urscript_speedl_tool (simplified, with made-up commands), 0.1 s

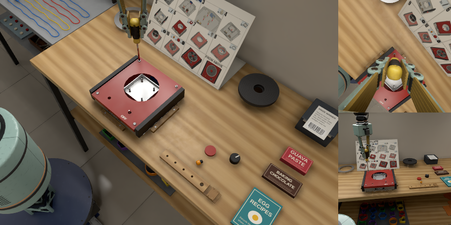R -118 731 821, 0 100 0, 100 0 -3, 30. Base. Camera 947, 0 84 55, 100 0 0

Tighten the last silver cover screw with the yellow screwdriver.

speedl(in_tool([-0.001, 0.004, -0.020, 0.00, 0.00, -0.03]), a=5)
rq_move(226)
set_base([0.000, 0.000, 0.00])
